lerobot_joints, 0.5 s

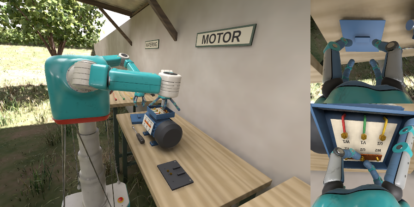R joints 81 35 -70 92 -94 90 -159, 462 -89 963, 0 1 -100, 62 79 0, 14, tips 0 -14 111, 96 0 109, 0 13 111, -96 0 109. L joints 86 59 -98 119 -96 65 27, 383 214 895, 1 0 -100, 63 -78 1, 64, tips 0 38 123, 38 0 123, 0 -39 123, -38 0 123. Torso joints 468. Base. Camera 81 -885 1291, 35 88 -32, 93 -36 5
{"right_j1.pos": 80.6, "right_j2.pos": 35.1, "right_j3.pos": -70.5, "right_j4.pos": 92.2, "right_j5.pos": -94.1, "right_j6.pos": 89.8, "right_j7.pos": -159.4, "right_grip.pos": 11, "right_thumb_x.pos": 0.0, "right_thumb_y.pos": -13.7, "right_thumb_z.pos": 111.3, "right_index_x.pos": 96.1, "right_index_y.pos": 0.0, "right_index_z.pos": 108.7, "right_middle_x.pos": 0.0, "right_middle_y.pos": 13.5, "right_middle_z.pos": 111.2, "right_ring_x.pos": -96.0, "right_ring_y.pos": 0.0, "right_ring_z.pos": 108.6, "left_j1.pos": 86.2, "left_j2.pos": 59.1, "left_j3.pos": -98.4, "left_j4.pos": 119.3, "left_j5.pos": -95.8, "left_j6.pos": 64.6, "left_j7.pos": 26.8, "left_grip.pos": 50, "left_thumb_x.pos": 0.0, "left_thumb_y.pos": 38.5, "left_thumb_z.pos": 123.4, "left_index_x.pos": 38.3, "left_index_y.pos": 0.0, "left_index_z.pos": 123.2, "left_middle_x.pos": 0.0, "left_middle_y.pos": -38.5, "left_middle_z.pos": 123.2, "left_ring_x.pos": -38.3, "left_ring_y.pos": 0.0, "left_ring_z.pos": 123.1, "t1.pos": 468.1, "forward.pos": 0.0, "left.pos": 0.0, "turn_left.pos": 0.0}

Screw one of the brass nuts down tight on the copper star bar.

{"right_j1.pos": 80.5, "right_j2.pos": 35.0, "right_j3.pos": -70.6, "right_j4.pos": 92.1, "right_j5.pos": -94.3, "right_j6.pos": 89.7, "right_j7.pos": -159.3, "right_grip.pos": 7, "right_thumb_x.pos": 0.0, "right_thumb_y.pos": -8.7, "right_thumb_z.pos": 111.3, "right_index_x.pos": 96.1, "right_index_y.pos": 0.0, "right_index_z.pos": 107.7, "right_middle_x.pos": 0.0, "right_middle_y.pos": 8.5, "right_middle_z.pos": 111.2, "right_ring_x.pos": -96.2, "right_ring_y.pos": 0.0, "right_ring_z.pos": 108.4, "left_j1.pos": 86.2, "left_j2.pos": 59.1, "left_j3.pos": -98.4, "left_j4.pos": 119.3, "left_j5.pos": -95.8, "left_j6.pos": 64.6, "left_j7.pos": 26.7, "left_grip.pos": 50, "left_thumb_x.pos": 0.0, "left_thumb_y.pos": 38.3, "left_thumb_z.pos": 123.6, "left_index_x.pos": 38.9, "left_index_y.pos": 0.0, "left_index_z.pos": 123.5, "left_middle_x.pos": 0.0, "left_middle_y.pos": -38.9, "left_middle_z.pos": 123.6, "left_ring_x.pos": -38.9, "left_ring_y.pos": 0.0, "left_ring_z.pos": 123.5, "t1.pos": 468.1, "forward.pos": 0.0, "left.pos": 0.0, "turn_left.pos": 0.0}
